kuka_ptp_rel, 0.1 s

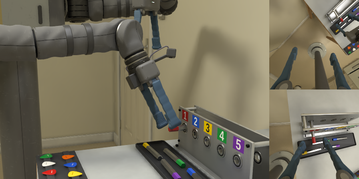R joints 70 1 -79 75 75 -88 -150, 617 149 87, 40 24 -89, 87 -39 28, 66. L joints 95 62 -77 124 -124 129 -148, 409 272 271, 0 0 -100, 24 -97 0, 124. Camera 1130 -425 313, -73 66 -18, 67 74 0

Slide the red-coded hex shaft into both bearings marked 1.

R: PTP_REL {A1 0.84, A2 1.26, A3 0.26, A4 2.80, A5 1.56, A6 -1.90, A7 1.87}
